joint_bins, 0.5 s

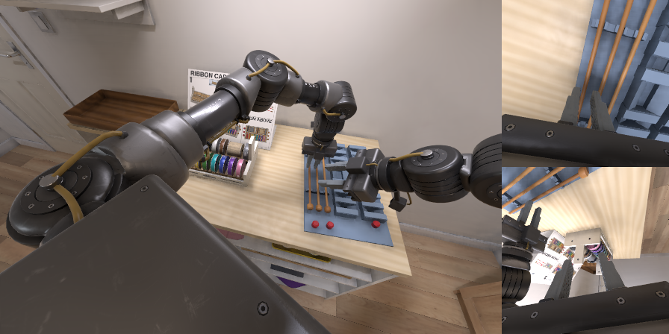R joints 101 18 -103 113 -31 -3 80, 467 89 235, 6 72 -69, -95 -16 -26, 40. L joints 92 11 -115 61 -69 13 -8, 634 175 64, 0 0 -100, 50 -87 0, 18. Torso joints 756. Base. Head 40 50. Camera 109 49 627, 49 41 -77, 64 -77 0

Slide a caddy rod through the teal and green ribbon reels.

128 128 128 128 128 128 128 93 118 125 125 119 135 125 124 41 128 128 128 128 128 128
